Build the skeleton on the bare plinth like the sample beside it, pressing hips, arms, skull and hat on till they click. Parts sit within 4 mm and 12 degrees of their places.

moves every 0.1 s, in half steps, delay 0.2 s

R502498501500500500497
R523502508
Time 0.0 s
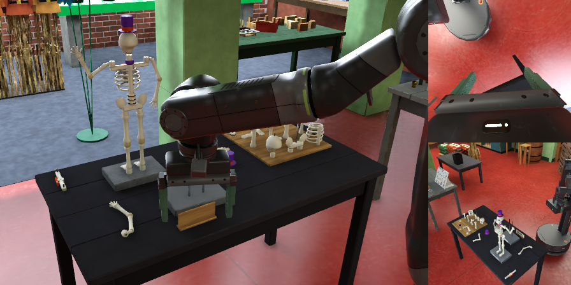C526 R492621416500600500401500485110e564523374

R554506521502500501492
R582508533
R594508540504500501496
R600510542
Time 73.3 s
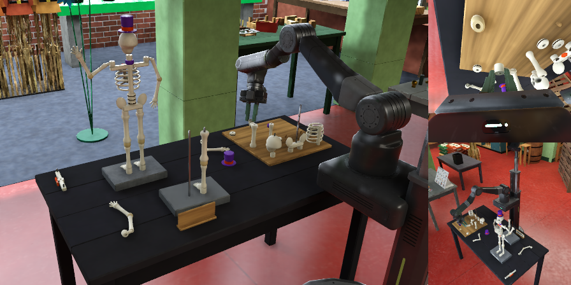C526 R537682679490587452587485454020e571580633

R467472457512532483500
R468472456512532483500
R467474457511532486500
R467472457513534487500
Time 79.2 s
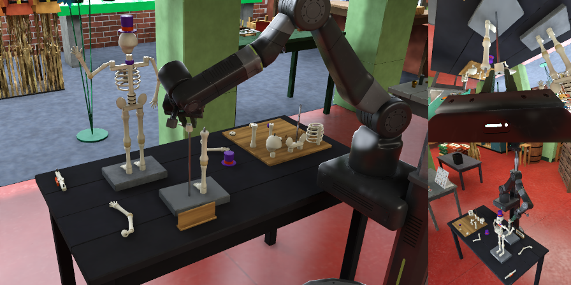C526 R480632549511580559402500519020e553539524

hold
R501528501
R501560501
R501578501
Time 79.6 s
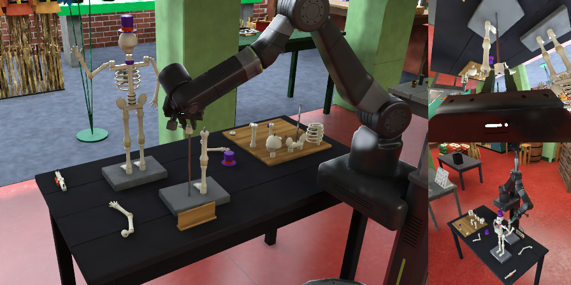C526 R480634549511580559402500518020e552540524

R501580501
R504582501
R504582501
R501582501
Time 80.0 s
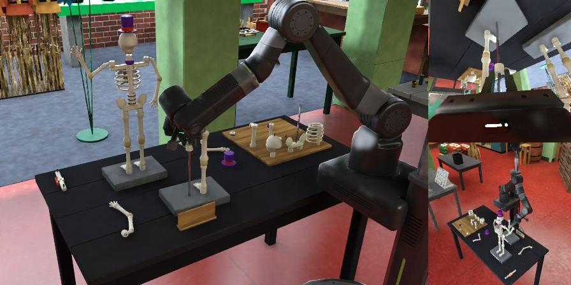C526 R480650549512580559402500519020e546546522

R501582501
R501582501
R503582500
R503582500
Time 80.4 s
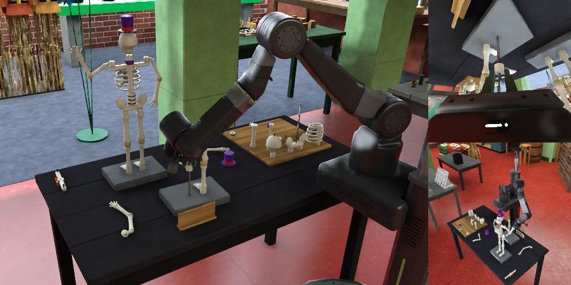C526 R480668549512580559402500519020e539556520

R501578501
R501566501
R503550500
R503526500
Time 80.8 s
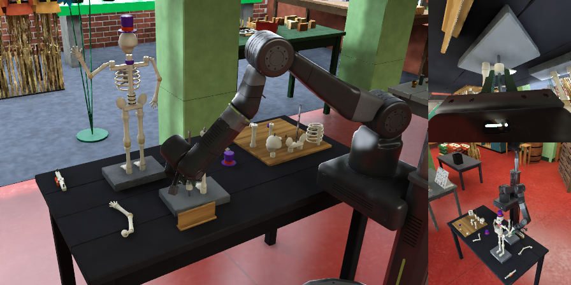C526 R480685549512580559402501519020e533567519

hold
hold
R501498501
hold
R503498500500500500515
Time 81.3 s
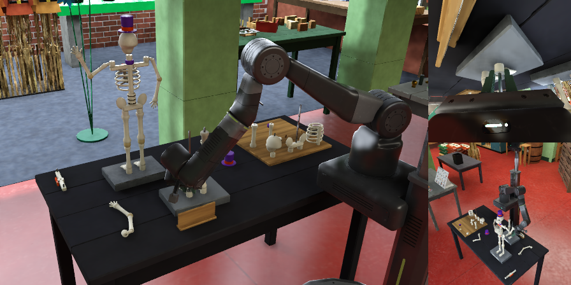C526 R480691549511580559402500518020e531572518

hold
hold
hold
hold
hold
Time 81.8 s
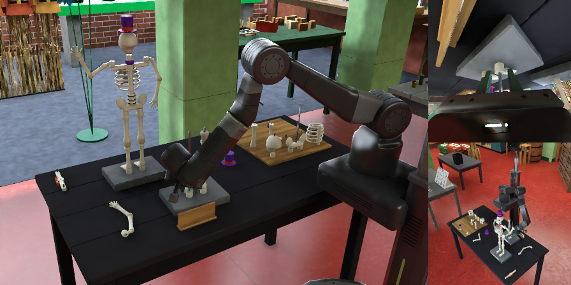C526 R481691549511580559402500518035e531572518

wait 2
R497474483
R496448462
R509432446503494500500
R526432441508488500500
R540432438511484500500
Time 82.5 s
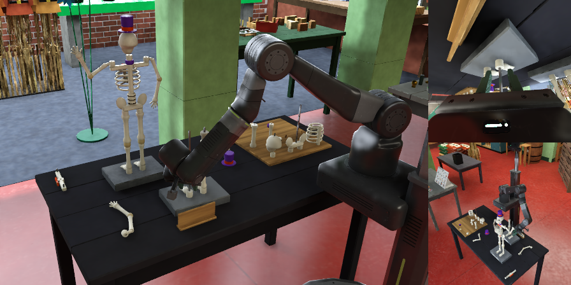C526 R480684543511580559402500518035e533569516

R549432438514480500500
R559430446514480500500
R566432461514482497500
R572444502511488497500
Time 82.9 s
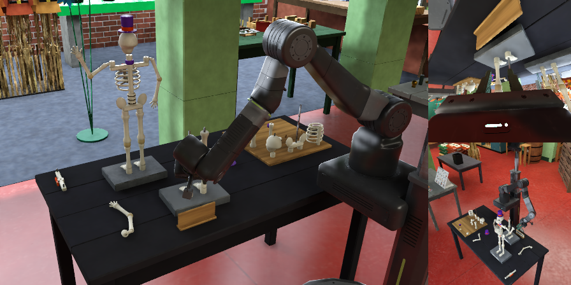C526 R489669530502574567400499505035e543558507

R576460543507494499503
R568478576501502499500
R558492591499506499500
R550502600497510500500
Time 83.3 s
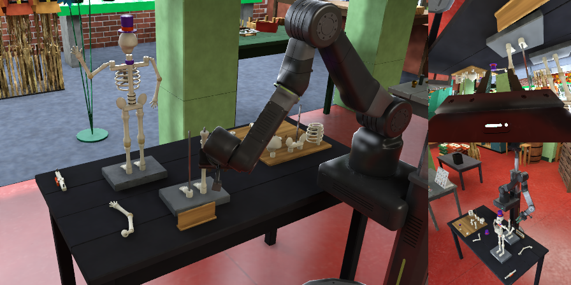C526 R504658533497569572400500497035e555545506

R545506601497510500500
R545508601497512500500
R544506600497512500500
R544506600497510500500
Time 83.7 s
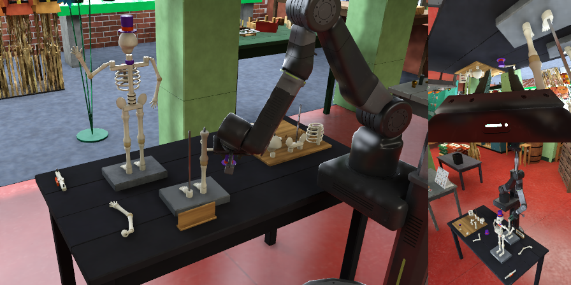C526 R514659554503571571400500503038e556538517

R545508601497510500500
R545508601497510500500
R544506600497510500503
R544506600497510500500
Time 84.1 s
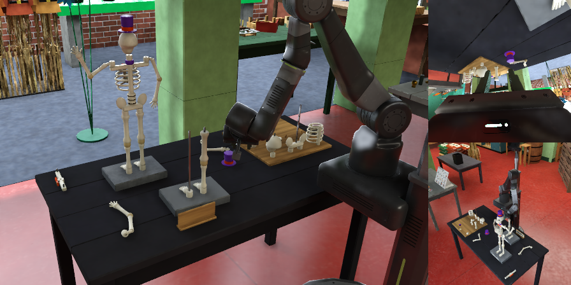C526 R524661575508572568401500512038e555535531

R545506601497512500500
R545506601497512500500
R545506598497510500500
R545506598497510500500
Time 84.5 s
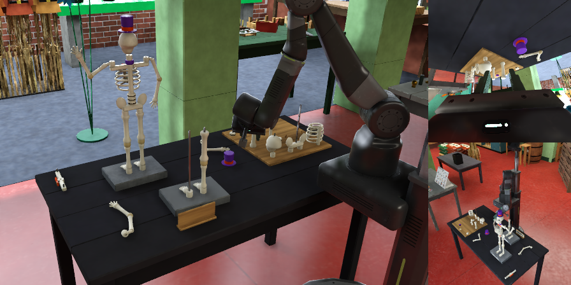C526 R533663597514574566402501520041e555534548

R545506598499510499500
R544506600500510500500
R544506600500510500500
R545508598499510499500
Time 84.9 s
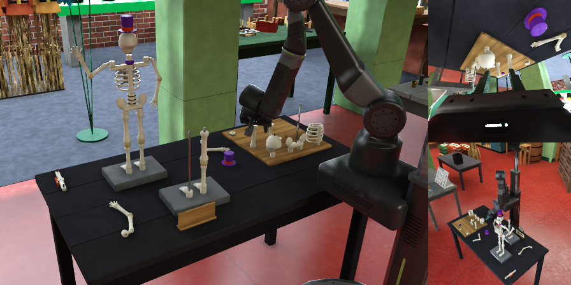C526 R542664618520575563404502527041e557535566

R545506598499510499503
R543504598499510501500
R541504597497508503500
R540504595497506503500
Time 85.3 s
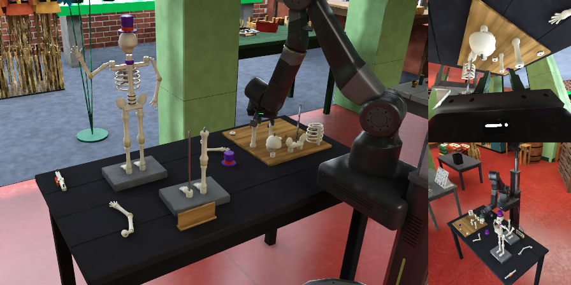C526 R551666640525576560406503534041e561537583

R534504590496502504500
R526500572497500506500
R518498553497498506500
R510498527
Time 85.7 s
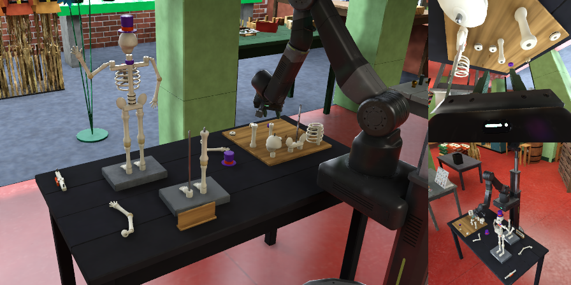C526 R559667660525579557407502538044e569539597

R503498509499498501500
hold
hold
hold
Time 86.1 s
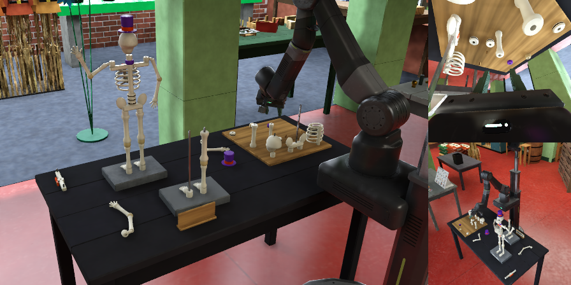C526 R560667665522580556407501536044e573539602

hold
R501498496
R500498494
hold
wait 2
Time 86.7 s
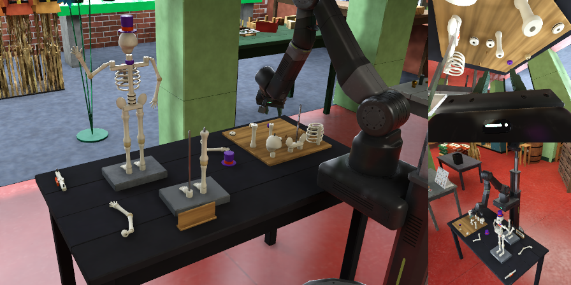C526 R560667665522580556407501536044e573539601

R500522500
R499546501501500501500
R499556501
R499550499
R500542497
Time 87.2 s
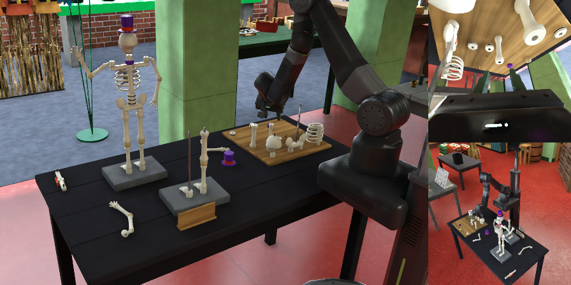C526 R560673665522580556407500537044e571543604

R501534499
R501518499
R501506499
hold
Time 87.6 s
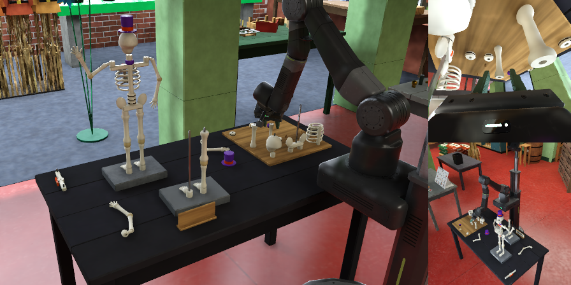C526 R560682665522580556407500537044e568550610

R501498499500500500460
R501498499500500500460
R501498499500500500460
R501498499500500500466
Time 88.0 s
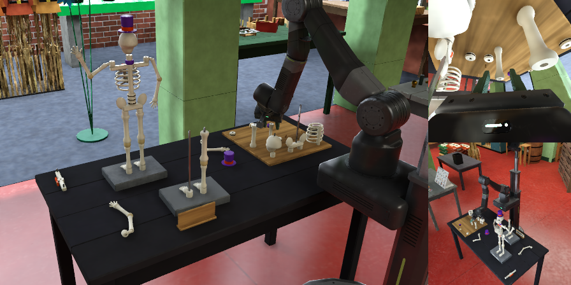C526 R560682665522580556407500537044e567550610

hold
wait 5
R501470499
R500442497
R493430482500498500500
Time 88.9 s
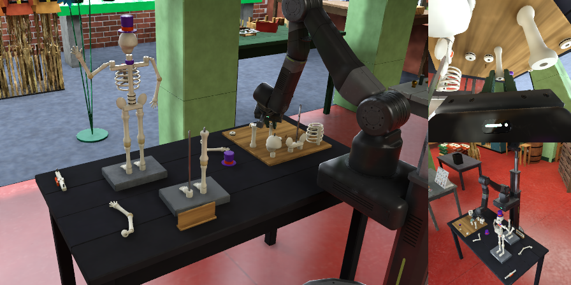C526 R560682665522580556407500537019e567550610

R485434464499498499500
R471438442499496496500
R461440423499494493500
R456440415499492493500
